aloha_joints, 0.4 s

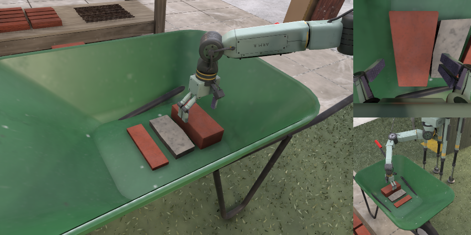R joints 44 82 -106 92 -99 74 -130, 751 19 406, 0 0 -100, 0 100 0, 120. Torso joints 393. Camera 267 472 936, 61 -46 -65, -53 -84 9
[0.775, 1.436, -1.852, 1.613, -1.722, 1.299, -2.266, 1.00, 0.393]

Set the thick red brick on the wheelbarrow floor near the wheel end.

[0.758, 1.407, -1.878, 1.578, -1.743, 1.270, -2.272, 0.92, 0.393]
